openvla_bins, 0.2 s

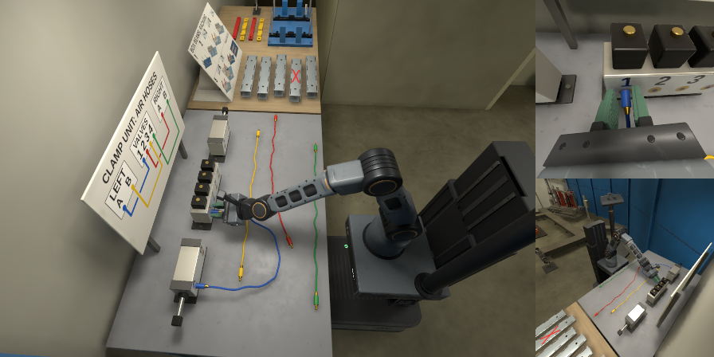R -169 110 958, -86 12 50, 7 -94 35, 24. Base. Camera 924, -2 -57 -82

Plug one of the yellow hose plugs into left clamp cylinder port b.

138 123 117 127 124 120 93 128 128 128
